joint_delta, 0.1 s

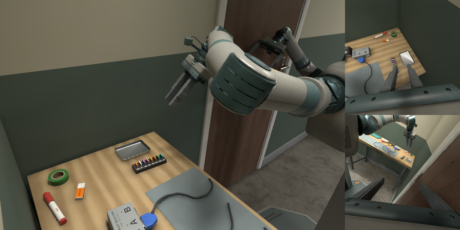R joints 67 30 -34 103 -65 86 -49, 541 -33 1135, -20 86 -48, 89 36 28, 128. L joints 41 110 -22 136 81 -102 -66, 341 615 1090, 18 55 -81, 98 -16 12, 34. Torso joints 632. Camera -292 967 1409, 77 -44 -46, -47 -88 4

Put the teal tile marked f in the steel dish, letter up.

R501499500499500500501500 L441487364493442544618500 T499
